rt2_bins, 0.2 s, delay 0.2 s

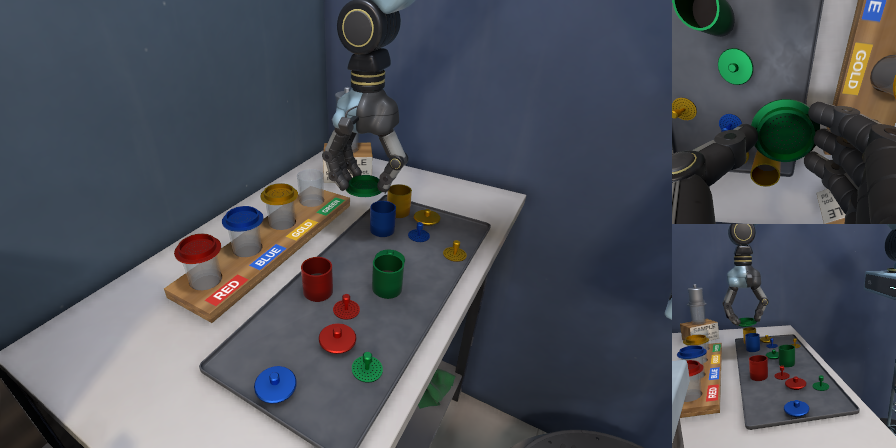R 673 85 146, 0 0 -100, 98 21 0, 59, tips 0 -40 176, 30 33 177, 0 42 178, -30 35 178. Camera 218 680 530, 56 -62 -55, -75 -66 -2

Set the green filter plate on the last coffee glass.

0 165 125 129 128 128 131 182 128 128 128 128 128 128 128 128 128 128 128 128
